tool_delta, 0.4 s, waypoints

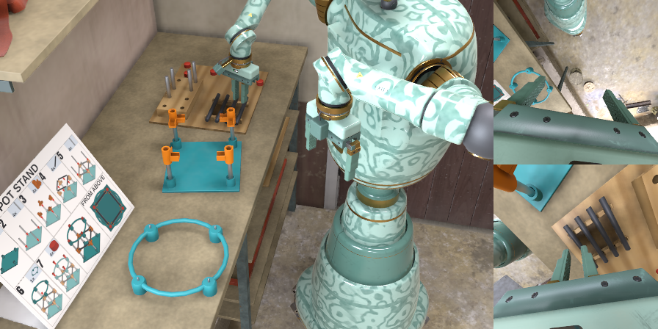R -61 1132 1609, -5 100 -3, -81 -2 59, 21. L 141 848 978, 0 100 0, 57 0 -82, 110. Base. Camera 1228, -2 66 75, 100 4 0

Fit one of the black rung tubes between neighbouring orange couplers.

R474511543504495455500 L500500500 B500500500
